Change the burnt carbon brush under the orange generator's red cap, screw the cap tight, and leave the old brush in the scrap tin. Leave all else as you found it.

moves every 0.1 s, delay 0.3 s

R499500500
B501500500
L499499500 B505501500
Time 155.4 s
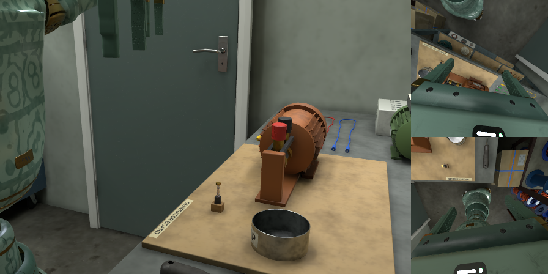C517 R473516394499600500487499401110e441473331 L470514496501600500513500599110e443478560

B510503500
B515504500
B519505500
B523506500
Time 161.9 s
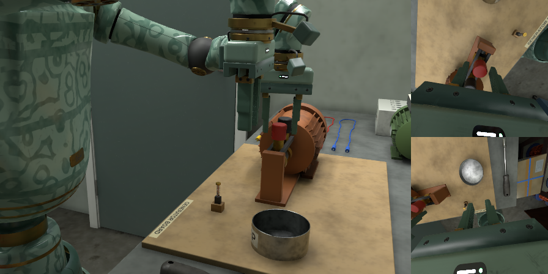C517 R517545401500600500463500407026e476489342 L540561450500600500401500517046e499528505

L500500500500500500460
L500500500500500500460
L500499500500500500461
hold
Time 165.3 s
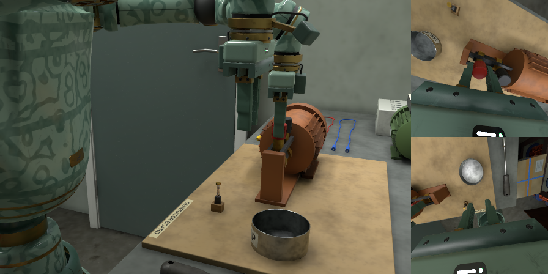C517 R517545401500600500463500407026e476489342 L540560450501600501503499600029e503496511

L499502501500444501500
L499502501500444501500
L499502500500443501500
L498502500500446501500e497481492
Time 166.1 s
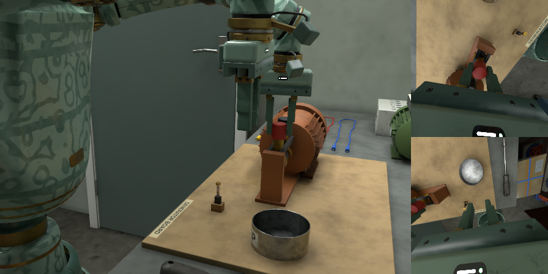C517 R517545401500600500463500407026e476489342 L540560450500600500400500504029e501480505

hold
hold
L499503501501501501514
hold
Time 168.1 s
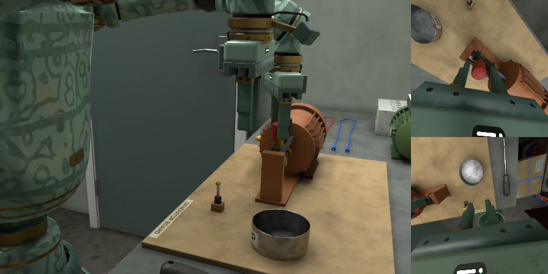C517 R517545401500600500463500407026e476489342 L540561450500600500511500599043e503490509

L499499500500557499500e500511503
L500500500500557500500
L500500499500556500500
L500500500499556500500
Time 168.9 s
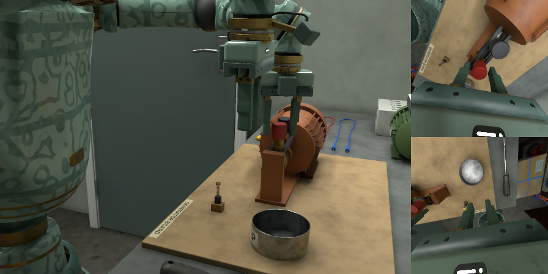C517 R517545401500600500463500407026e476489342 L540561450499600500599501483043e503502512

L500500500499557500500
L500500500499557500500
L500499500500556499500
L499499500500556499500
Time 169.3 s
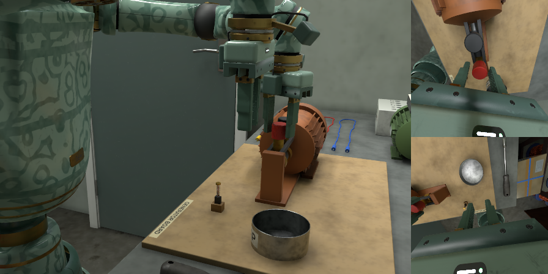C517 R517545401500600500463500407026e476489342 L540561450500600500555500416043e503508511

L499500500500557499500
L500500500499557500500
L500500500499557500500
L499500500500556499500
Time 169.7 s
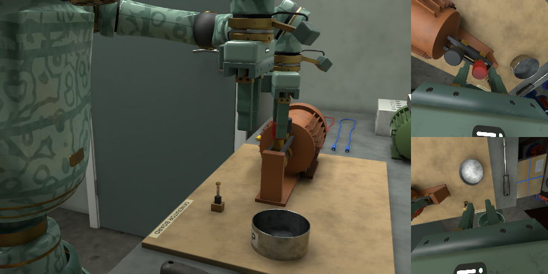C517 R517545401500600500463500407026e476489342 L540561450500600500477500403043e502513511

L499499500500556499500
L500499500500557499500
L500500500500555500500
L499500500500544500500
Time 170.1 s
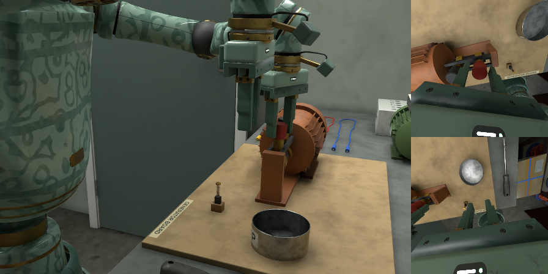C517 R517545401500600500463500407026e476489342 L540561450500600500413500450043e501518509

L499499500500531500500
L500499500500516500500
hold
hold
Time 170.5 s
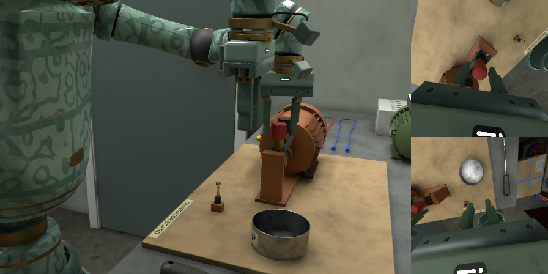C517 R517545401500600500463500407026e476489342 L540561450500600500401500512043e501522508

L499499500500500500460
L499499500500500500460
L499499500500500499468
hold
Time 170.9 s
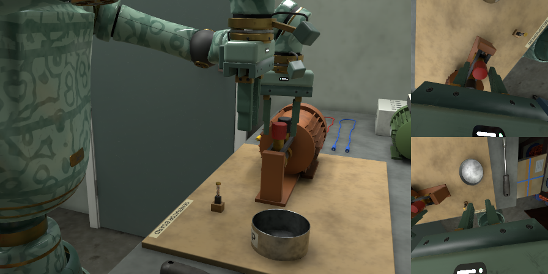C517 R517545401500600500463500407026e476489342 L540561450500600500401500517032e501523507

L500500501500497500500
L500500501500486500500
L500500501500472500500
L500500501500458500500
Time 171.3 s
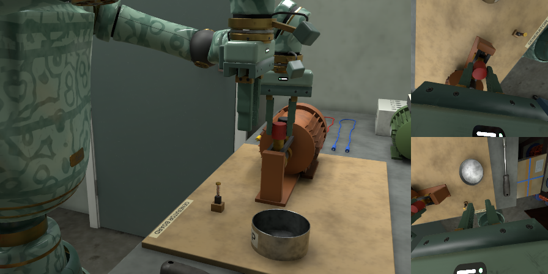C517 R517545401500600500463500407026e476489342 L540561450500600500401500516029e501523508

L500500501500448500500
L500500501500444500500
L499500501501443501500
L499500501501443501500
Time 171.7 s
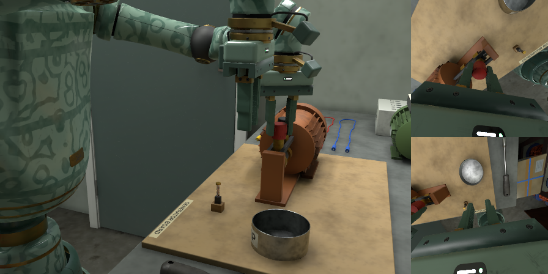C517 R517545401500600500463500407026e476489342 L540561450500600500408500462029e501519509

L499500500501443501500
L499500500500443501500
L499500500500443501500
L499500500500443501500
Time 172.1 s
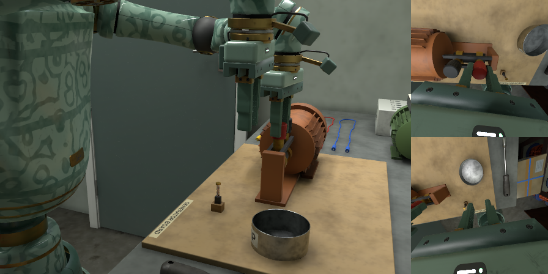C517 R517545401500600500463500407026e476489342 L540561450501600500465500406029e502513511

L499500500500444501500
L499501500500443502500
L499501500500443502500
L499501500500443501500
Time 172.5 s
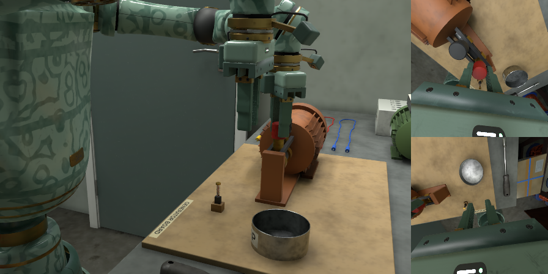C517 R517545401500600500463500407026e476489342 L540561450501600500544500410029e503508512

L499501500500442501500
L499501500500443501500
L499501500500444501500
L499501500500443501500
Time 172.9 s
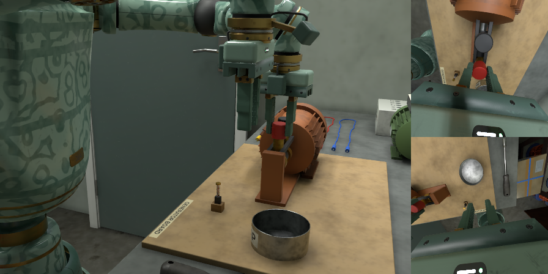C517 R517545401500600500463500407026e476489342 L540561450501600500596499472029e503502512

L499501500500443501500
L499501500500442501500
L499502500500443501500
L499502500500443501500e499484496
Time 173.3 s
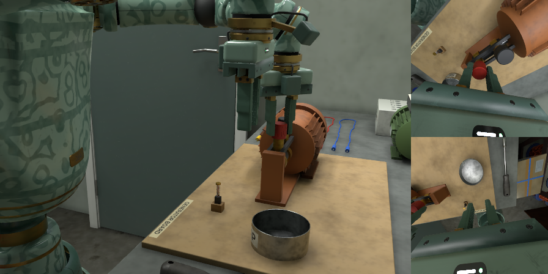C517 R517545401500600500463500407026e476489342 L540560450501600500586499551029e503497511

L499502500500444501500
L499502500500443501500
L499502501500443501500
L499502501500443501500
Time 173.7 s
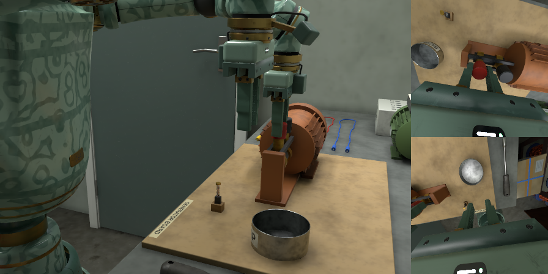C517 R517545401500600500463500407026e476489342 L540560450501600501521499598029e503490509

L499502501500443501500
L499502501500443501500
L499503501500443501500
L499503501500443500500e497485490
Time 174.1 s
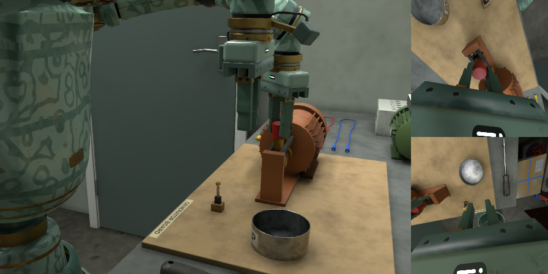C517 R517545401500600500463500407026e476489342 L540560450500600500443500582029e502484507

L499503501500446500500
L499501501501458501500
Re500499500 L500500501501473501500e495485487
L500499501500487500500
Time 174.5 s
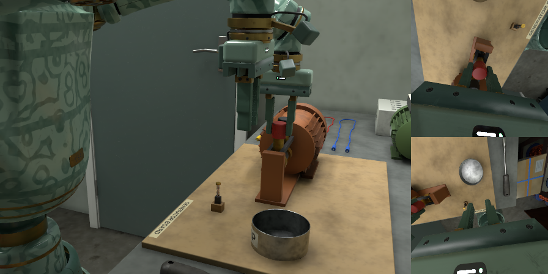C517 R517545401500600500463500407026e476489342 L540560449501600500401501515029e501478504

hold
hold
L500499501501500500500
hold
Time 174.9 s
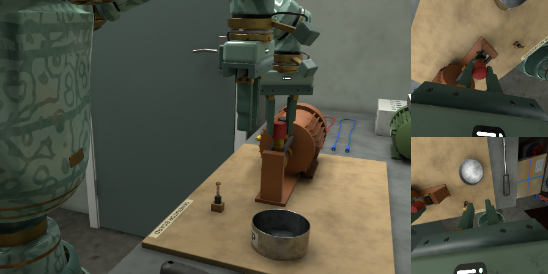C517 R517545401500600500463500407026e476489342 L540560449500600500401500489029e499474500

hold
L500499501500501500514
hold
hold
L499500500501500500500
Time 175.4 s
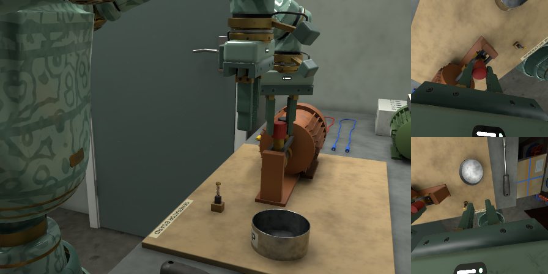C517 R517545401500600500463500407026e476489342 L540560449500600500401500489029e499474500

L499500500501502500500
L499500500500514500500
L499499500499528500500
L499499499499542500500
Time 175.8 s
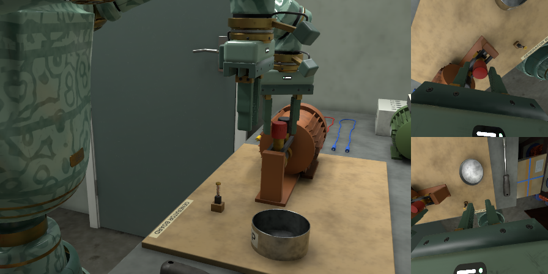C517 R517545401500600500463500407026e476489342 L540560450500600500401500489043e500474500

L500499499500551500500e506521512
L500500500500556500500
L500500501500556500500
L499499500499557500500
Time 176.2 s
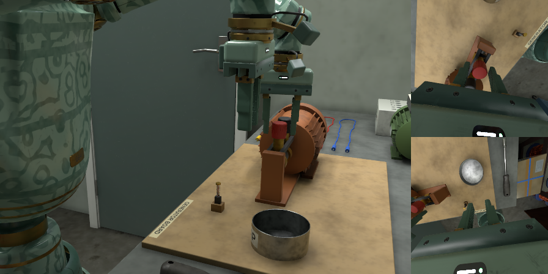C517 R517545401500600500463500407026e476489342 L540560449500600500406500535043e501479504

L499499500499557500500
L499500500499557500500
L500500500500557500500
L500500499500557499500e501512503
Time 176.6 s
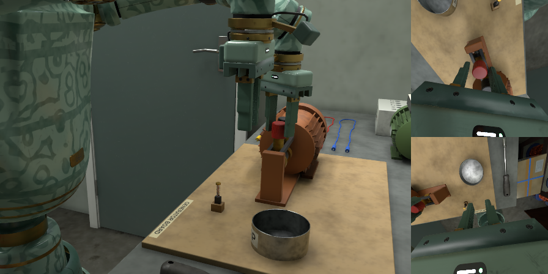C517 R517545401500600500463500407026e476489342 L540560450500600500461500592043e503487508

L499499499500557499500
L499499500500557500500
L499500501500557500500
L500500501499557500500
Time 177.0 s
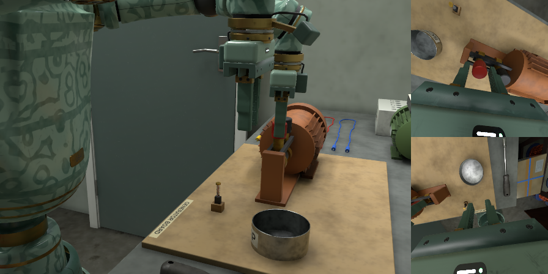C517 R517545401500600500463500407026e476489342 L540560449500600500541500591043e503493510

L499499500499557500500
L500499499500557500500
L500500499500557499500
L499500500499556499500
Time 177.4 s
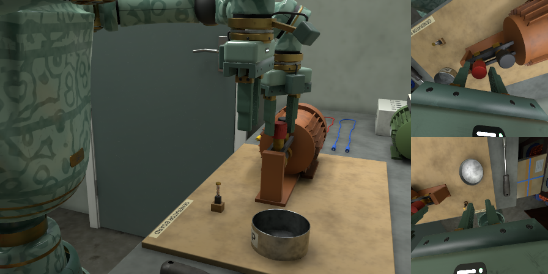C517 R517545401500600500463500407026e476489342 L540560450500600500595500532043e504499511

L499499500499556500500
L499499500500557500500
L500500500500557499500
L500500500499556499500e499510499
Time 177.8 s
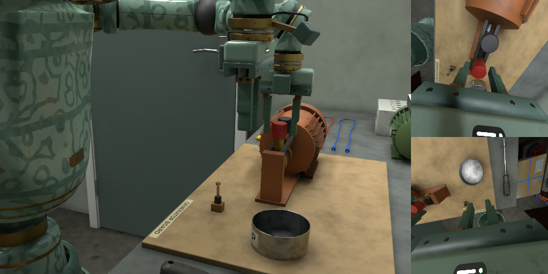C517 R517545401500600500463500407026e476489342 L540560450500600500588500452043e503505512

L499499500499557499500
L499499500500557499500
L499500500500558499500
L500500500500556500500
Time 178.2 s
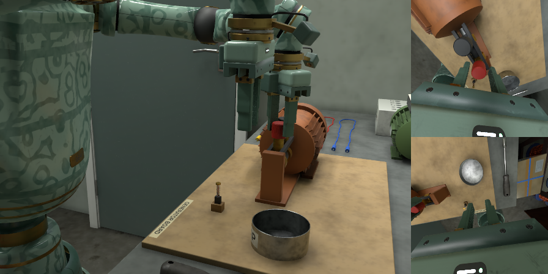C517 R517545401500600500463500407026e476489342 L540560450500600500525500403043e503510511

L500500500500557500500
L500499500500557500500
L499499500499557499500
L499500500499557499500
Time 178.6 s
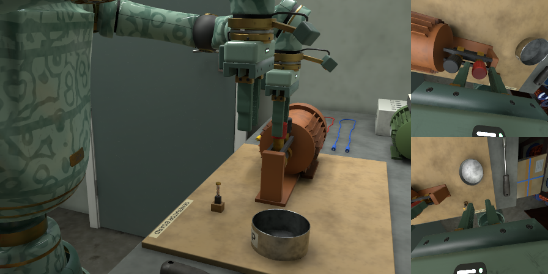C517 R517545401500600500463500407026e476489342 L540560450500600500445500416043e502515510

L500500500500554499500
L499501500500542500500
L498503501500526500500
L499502501500513500500
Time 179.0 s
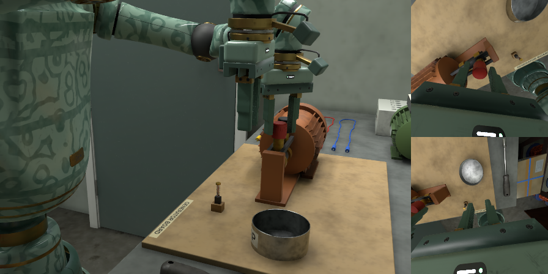C517 R517545401500600500463500407026e476489342 L540560450500600500401500483043e501521508

hold
hold
L499499500500500500460
L499499500500500500460
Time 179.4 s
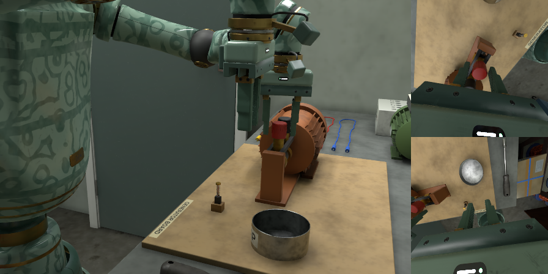C517 R517545401500600500463500407026e476489342 L540561450500600500402500517043e500523508

L499499500500500500461
hold
L500500500500497500500
L500500500500486500500
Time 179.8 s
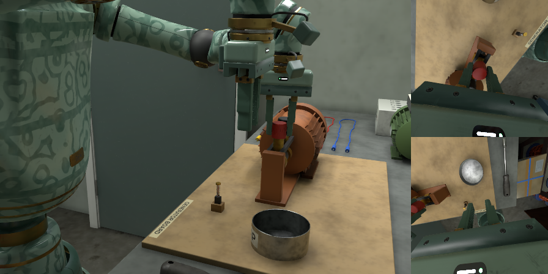C517 R517545401500600500463500407026e476489342 L540561450500600500402500518029e500523508

L500500500500472500500
L500500500500458500500
L500500500501449500500
L500500500501444500500
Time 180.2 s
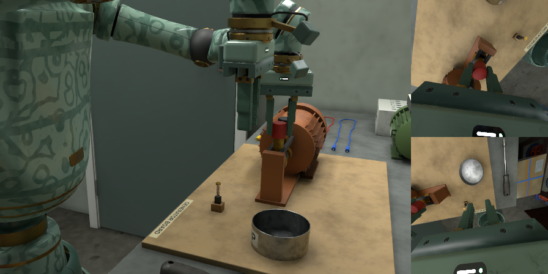C517 R517545401500600500463500407026e476489342 L540561450500600500400500497029e501521508

L500500500500444501500
L500500500501443501500
L500500500501442501500
L500500500500443501500
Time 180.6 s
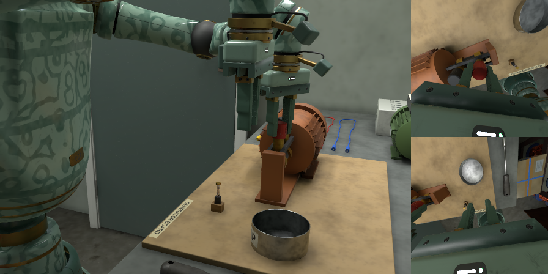C517 R517545401500600500463500407026e476489342 L540561450501600500430500429029e502516510

L500500500500443501500
L499500500500443501500
L499500500500443501500
L499501500500443501500
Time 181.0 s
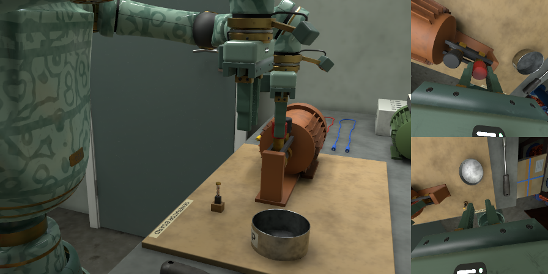C517 R517545401500600500463500407026e476489342 L540561450501600500505500400029e503511511

L499501500500443501500
L499501500500443502500
L499501500500444502500
L499501500500443501500
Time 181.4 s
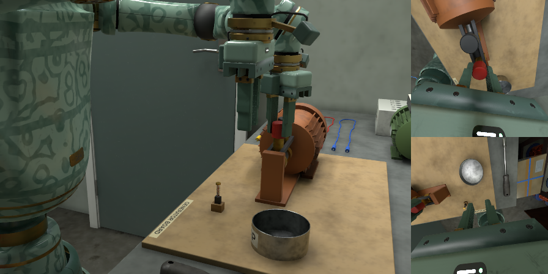C517 R517545401500600500463500407026e476489342 L540561450501600500577499436029e503505512

L499501501500442501500
L499501501500443501500
L499501501500443501500
L499501501500444501500
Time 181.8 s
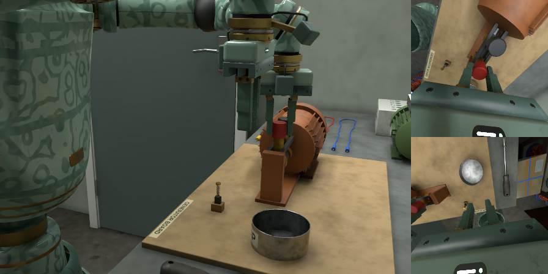C517 R517545401500600500463500407026e476489342 L540560450501600500599499513029e503500512

L499502501500443501500
L499502501500443501500
L499502501500443501500
L499502501500443501500
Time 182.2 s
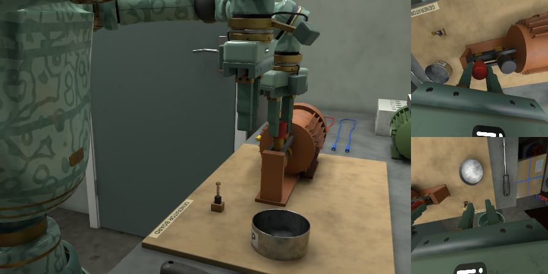C517 R517545401500600500463500407026e476489342 L540560450501600500558499581029e503494511

L499502501500443501500
L499502501500443501500
L499502501500444501500
L499502501500443501500
